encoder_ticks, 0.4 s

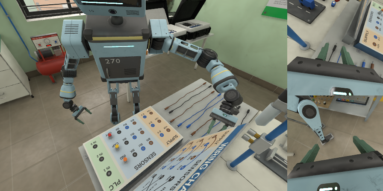R joints -6 31 -12 46 121 -52 34, 75 -374 481, 27 63 -73, 90 -44 -5, 110. L joints 81 66 -70 71 124 -47 119, 608 445 927, 54 -53 -65, -69 -72 1, 40. Torso joints 453. Base. Camera 902 30 1512, -72 12 -69, 14 99 3
1981,2401,1915,2571,3422,1451,2434,110,2974,2802,1256,2858,3458,1513,3405,40,453,0,0,2048

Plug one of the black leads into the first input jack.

1981,2400,1916,2570,3422,1451,2433,110,2940,2665,1287,2644,3480,1498,3289,40,453,0,0,2048
